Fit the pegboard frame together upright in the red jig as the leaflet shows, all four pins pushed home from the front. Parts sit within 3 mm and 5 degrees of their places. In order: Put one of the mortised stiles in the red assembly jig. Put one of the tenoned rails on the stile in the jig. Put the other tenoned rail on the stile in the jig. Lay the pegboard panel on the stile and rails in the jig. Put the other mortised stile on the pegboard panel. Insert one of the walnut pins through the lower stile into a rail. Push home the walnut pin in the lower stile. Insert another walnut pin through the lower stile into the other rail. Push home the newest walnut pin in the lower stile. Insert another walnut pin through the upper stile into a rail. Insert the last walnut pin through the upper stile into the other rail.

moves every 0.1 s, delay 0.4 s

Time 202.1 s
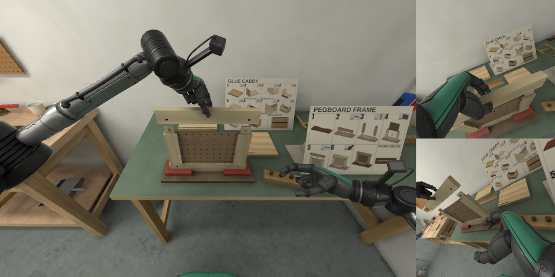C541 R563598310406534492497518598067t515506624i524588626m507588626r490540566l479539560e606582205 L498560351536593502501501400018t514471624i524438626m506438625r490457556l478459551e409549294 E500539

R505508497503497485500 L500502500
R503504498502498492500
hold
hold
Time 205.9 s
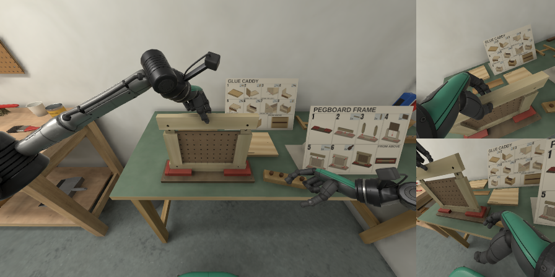C541 R568605308426566490495509599067t515506624i524588626m507588626r490540566l479539560e610577204 L498566352538592503500504400018t514471624i524438626m506438625r490457556l478459551e406553291 E500539

L500506499
hold
hold
Lt501495499i499503499m500503499
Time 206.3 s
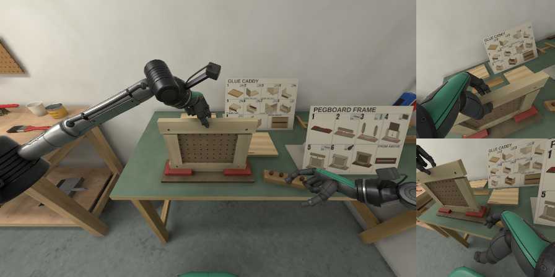C541 R568605308426566490495509599067t515506624i524588626m507588626r490540566l479539560e610577204 L498571352538593504500504400018t514471624i524438626m506438625r490457556l478459551e406555290 E500539

Lt499500500i500501500m500501500
Lt500501500i500499500m500499500
Lt500501500i500498500m500498500
L500501500t500502500i500497500m500497500
Lt500503500i500497500m500497500
Lt500508500i500490500m500491500r500502504l500500502
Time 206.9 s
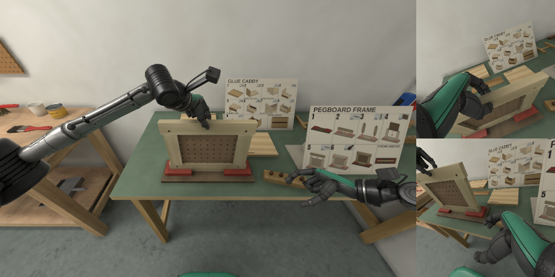C541 R568605308426566490495509599067t515506624i524588626m507588626r490540566l479539560e610577204 L498571352538592504500505400019t515472624i524438626m506438626r490457556l478459551e405555290 E500539

Lt500509500i500489500m500489500l500501503
Lt501505500i500492499r500502507l501502506
Lr500500504l500501503
Lr500500504l500500502
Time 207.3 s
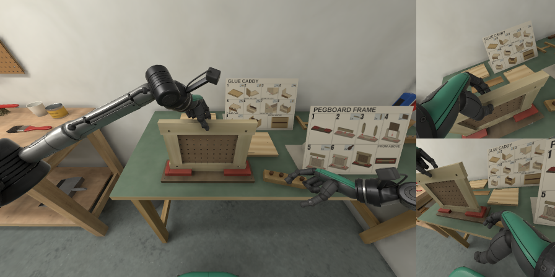C541 R568605308426566490495509599067t515506624i524588626m507588626r490540566l479539560e610577204 L498572352538593504500504400025t514475624i524434626m506435626r490457556l478459551e405556290 E500539

Ll500500502
Lr500500502
Lr500500502
Ll501500502
